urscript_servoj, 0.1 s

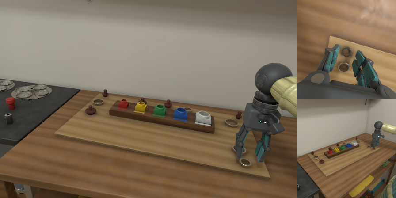R joints 144 80 50 108 -78 -101 29, 594 -555 66, 0 0 -100, 5 100 0, 48. Torso joints 413. Base. Camera 15 -314 461, 90 13 -42, 18 -98 7
servoj([2.5164, 1.4010, 0.8782, 1.8906, -1.3613, -1.7615, 0.5030])
rq_move(145)
set_torso([0.413])
set_base([0.000, 0.000, 0.0000])

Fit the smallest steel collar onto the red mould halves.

servoj([2.4997, 1.4151, 0.8586, 1.9059, -1.3837, -1.7295, 0.5030])
set_base([0.000, 0.000, 0.0001])
